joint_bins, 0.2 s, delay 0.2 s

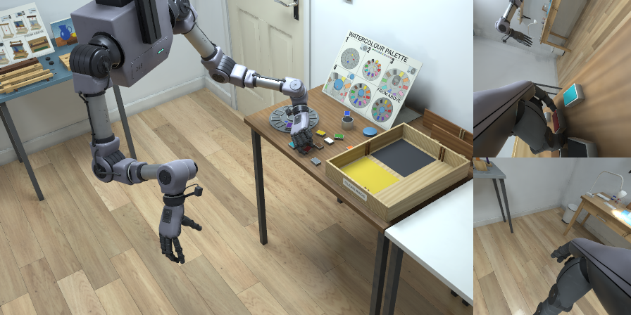R joints 1 13 107 -11 -97 96, 439 -401 129, 25 23 -94, -2 -97 -24, 96, tips 15 -12 123, 26 105 124, 5 106 125, -16 106 122, -40 102 103. L joints 12 23 73 76 -68 -124, 523 309 18, 58 -13 -80, 6 99 -12, 26, tips 15 -18 124, 23 -74 126, 5 -44 74, -11 -40 66, -27 -38 59. Torso joints 634. Base. Camera 1190 -1264 1307, -43 67 -61, 87 48 -8

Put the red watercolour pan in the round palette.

128 128 128 128 128 128 255 128 128 128 128 128 128 128 128 128 128 128 128 128 128 128 128 128 128 128 128 128 13 128 125 128 128 130 128 128 128 128 128 128 128 128 128 128 128 128 128 128
